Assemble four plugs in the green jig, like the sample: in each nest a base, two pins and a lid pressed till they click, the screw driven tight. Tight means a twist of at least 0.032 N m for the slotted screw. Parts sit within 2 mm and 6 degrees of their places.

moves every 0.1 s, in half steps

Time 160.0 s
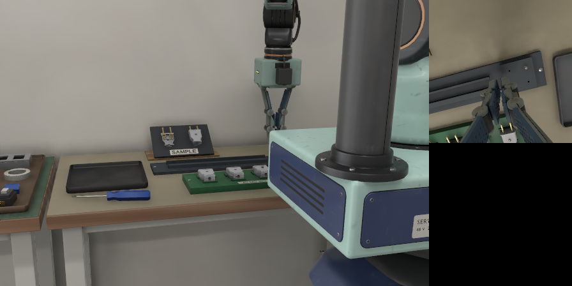C514 R533566527500600501597500525005e525442460

R443474417498502499500
R441482410498504499500e473462429
R441488410
R439496409498502499500
R441502412
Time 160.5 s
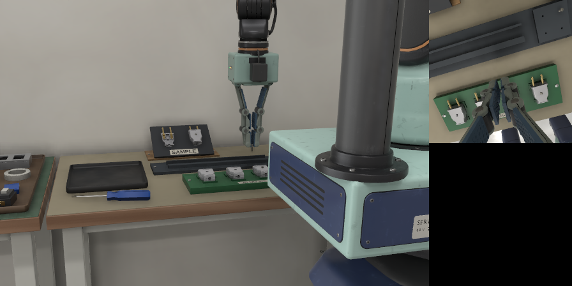C514 R517562502500600501597500523005e520432442

R450508425500502500500
R463512443
R476514465498502501500
R487512480
R494506492
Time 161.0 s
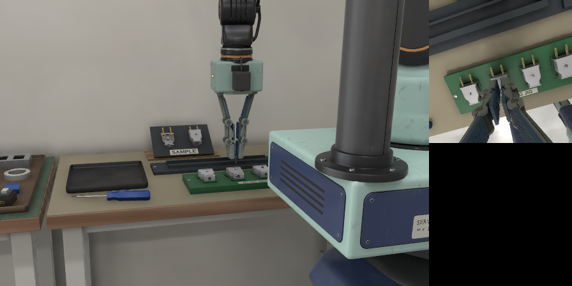C514 R510565491500600500598500521005e517429434

R499502498500500500500
hold
hold
R500508500500498500500
R500516500500496500500
R500516500
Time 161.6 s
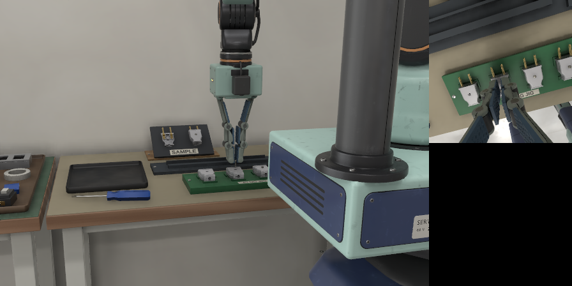C514 R509568491500600500597500523005e516430435

R500512500
R500508500
R500506500
hold
hold
hold
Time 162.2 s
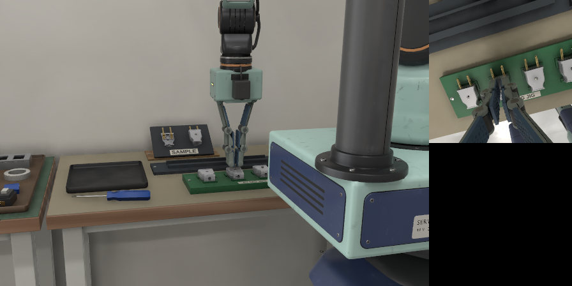C514 R510569491500600500597500523005e516431436

R500504500
R500508500
R500508500
R500506500
hold
hold
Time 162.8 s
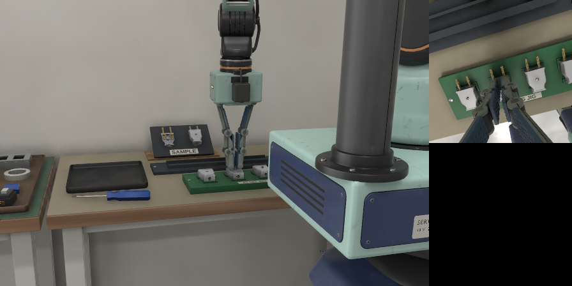C514 R509571491500600500597500523005e515432437

R500500500
R500498500
hold
R500500500
R499504502
hold
R500504500
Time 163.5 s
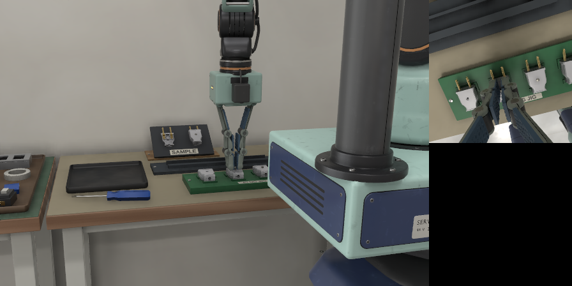C514 R509571491500600500597500523005e515432437

hold
hold
R500498500
R502496501
hold
R500500500
